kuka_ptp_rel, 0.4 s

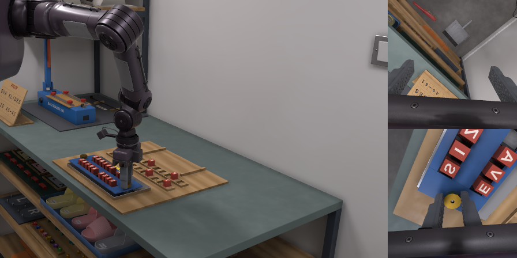R joints 83 125 -137 120 -40 -19 172, 108 -450 48, 0 1 -100, 99 -15 0, 24. L joints -28 130 31 111 -72 30 136, 443 319 364, 0 0 -100, 0 100 0, 110. Torso joints 885. Base. Camera -1255 -801 683, 95 10 -31, 13 -99 5

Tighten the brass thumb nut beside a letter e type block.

R: PTP_REL {A1 2.97, A2 1.46, A3 -1.17, A4 -0.34, A5 -1.94, A6 -0.85, A7 0.02}
R: GRIP(0.0)
L: PTP_REL {A1 -0.36, A2 0.05, A3 -0.04, A4 -0.13, A5 0.26, A6 -0.17, A7 0.03}
SET_torso({t1 1.7})
